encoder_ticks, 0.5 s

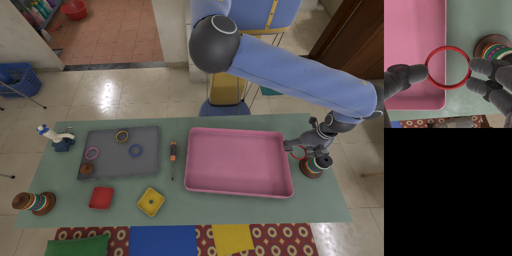R joints 90 5 -107 89 -72 0 92, 722 153 165, 0 1 -100, 15 99 1, 53, tips 0 -38 164, 15 37 165, -15 37 165. Torso joints 861. Base. Camera 997 -295 914, -48 -3 -88, 1 100 -4
3068,2106,831,3056,1223,2046,3094,53,0,-38,164,15,37,165,-15,37,165,861,0,0,2048

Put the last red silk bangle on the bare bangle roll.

3112,1959,776,2897,1266,2147,3038,37,0,-32,162,15,32,164,-15,33,164,838,0,0,2048
